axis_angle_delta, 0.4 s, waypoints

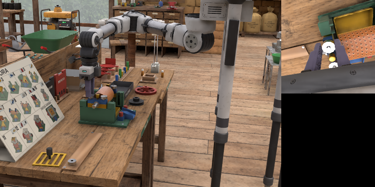R 664 191 934, 0 0 -100, -3 -100 0, 27. Base. Camera 191 1586 1399, 17 -94 -30, -98 -19 2

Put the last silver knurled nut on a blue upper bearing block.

position: 0.0 0.1 1.1; rotation: -0.04 -0.31 0.95 0.2; gripper: 4.2
base: 0.0 0.0 0.0
